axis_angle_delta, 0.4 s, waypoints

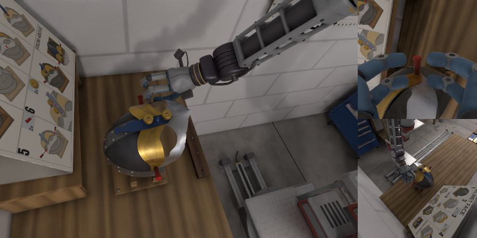R 729 -488 202, 76 -21 -61, -65 -26 -72, 26, tips 18 -21 131, 18 20 131, -18 21 130, -18 -21 131. Base. Camera 821 -94 702, -26 -48 -83, -95 26 15

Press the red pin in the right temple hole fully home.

position: 1.7 -0.2 -1.4; gripper: 2.7; thumb: 0.0 0.0 0.0; index: 0.0 0.1 0.0; middle: 0.0 0.0 0.0; ring: 0.0 -0.1 0.0
base: 0.0 0.0 0.0
